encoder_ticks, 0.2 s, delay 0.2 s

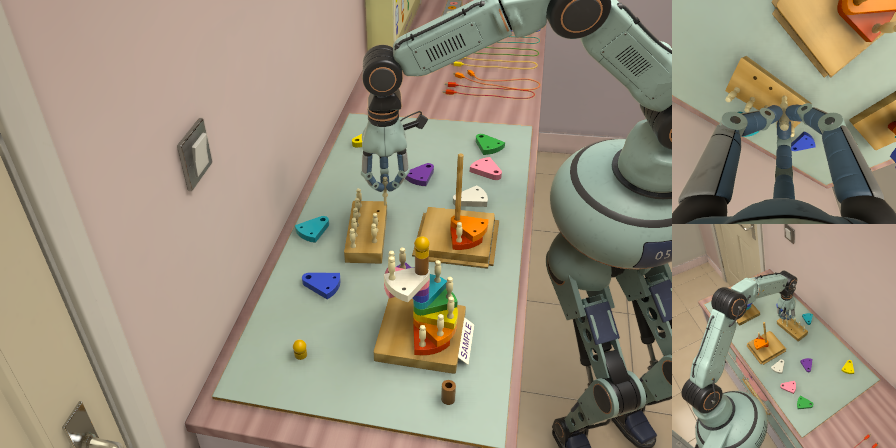R joints 107 42 77 11 65 -92, -187 -574 151, 0 0 -100, 94 -34 0, 6, tips 0 -11 146, 9 5 146, -9 6 146. Torso joints 205. Base. Camera 905 -1017 978, -75 23 -62, 34 94 -7
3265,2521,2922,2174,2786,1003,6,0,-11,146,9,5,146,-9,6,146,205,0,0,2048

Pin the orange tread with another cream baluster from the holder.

3198,2374,3050,2177,2797,1420,0,0,3,138,-8,-5,135,8,-5,134,205,0,0,2048
